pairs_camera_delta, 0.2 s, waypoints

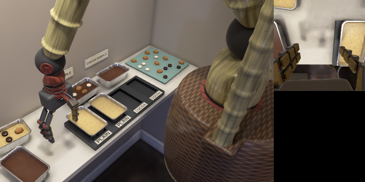R -258 126 909, -6 76 65, 60 -49 63, 104. Base. Camera 796, 7 -77 -64

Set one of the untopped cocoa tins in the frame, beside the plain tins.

position x=-38 y=+34 z=-34 rotation rx=-0.2 ry=-1.3 rz=-0.8 | base forward=+0 left=+0 turn_left=+0.0
